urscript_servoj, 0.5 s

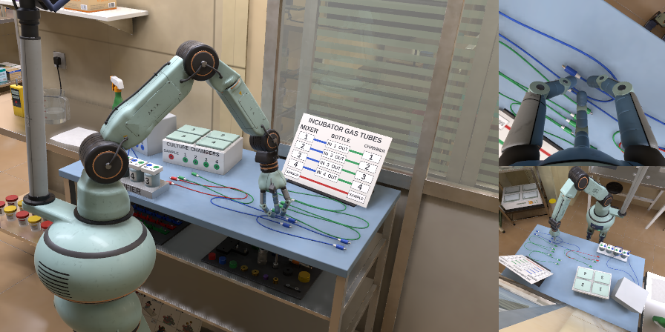R joints 35 38 104 -21 27 -105, 399 -356 49, 0 -26 -97, 2 97 -26, 20, tips 0 -18 147, 15 9 147, -15 9 146. Torso joints 313. Base. Camera -963 -968 897, 80 43 -42, 49 -87 5
servoj([0.6184, 0.6558, 1.8219, -0.3730, 0.4718, -1.8378])
rq_move(220)
set_thumb([0.000, -0.018, 0.147])
set_index([0.015, 0.009, 0.147])
set_middle([-0.015, 0.009, 0.146])
set_torso([0.313])
set_base([0.000, 0.000, 0.0000])

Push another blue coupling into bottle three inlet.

servoj([0.6269, 0.6749, 1.8094, -0.3702, 0.4683, -1.8665])
rq_move(219)
set_index([0.016, 0.009, 0.146])
set_middle([-0.016, 0.009, 0.146])
